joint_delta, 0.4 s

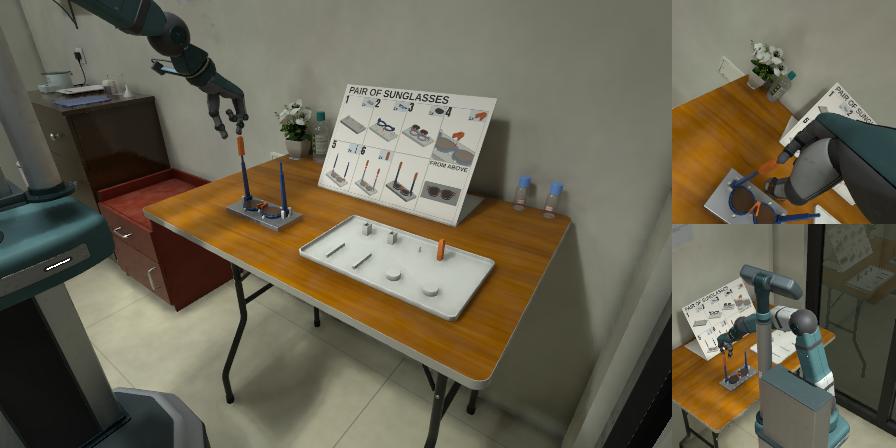R joints -89 11 112 20 0, 56 532 205, 1 0 -100, 1 100 0, 13, tips 15 27 124, 15 67 125, 6 44 74. Torso joints 516. Base. Camera 813 2 433, -56 67 -48, 77 63 -2

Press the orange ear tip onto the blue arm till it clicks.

R500514514472500500t500500500i500500500m500500500
